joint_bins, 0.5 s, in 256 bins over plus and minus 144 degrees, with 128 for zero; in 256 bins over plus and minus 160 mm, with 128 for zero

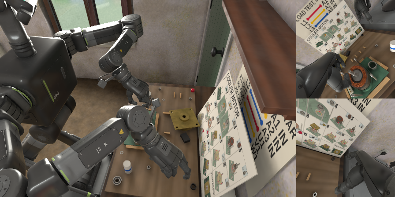R joints 105 48 -98 103 63 -80 77, 550 -245 164, 0 0 -100, 94 -34 0, 96, tips 15 -13 123, 24 106 124, 6 107 125, -10 40 71, -21 38 65. L joints 99 27 -90 125 55 -85 86, 411 8 153, 7 -2 -100, -97 25 -7, 11, tips 17 -28 106, 17 -65 108, 6 -43 74, -10 -40 66, -21 -39 59. Torso joints 291. Base. Camera 546 -530 744, -13 70 -70, 99 15 -3

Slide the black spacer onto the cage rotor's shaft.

128 127 128 127 128 126 130 207 128 141 129 128 116 129 128 119 128 128 128 125 128 129 125 129 130 130 128 131 129 124 31 128 128 128 128 128 128 128 128 128 128 128 128 128 128 128 128 128 128 128
